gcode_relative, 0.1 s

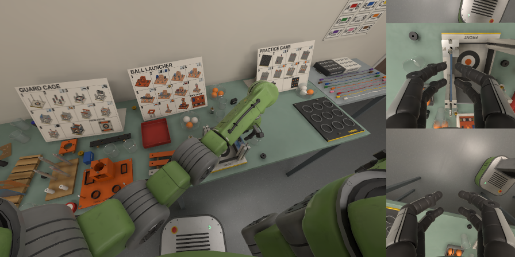R 229 -614 190, 0 0 -100, -47 88 0, 29, tips 19 -23 146, 18 23 147, -18 23 147, -18 -23 147. L 464 -254 146, 0 0 -100, -18 98 0, 14, tips 19 15 146, 18 -15 146, -18 -14 146, -18 15 146. Base. Camera 106 -9 725, 58 -4 -81, -6 -100 0

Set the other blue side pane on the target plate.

T1 G91 G1 X0.0 Y0.0 Z0.0 A0.0 B0.0 C0.0 S29.6
T2 G91 G1 X0.2 Y-0.3 Z14.6 A0.0 B0.0 C0.0 S17.4
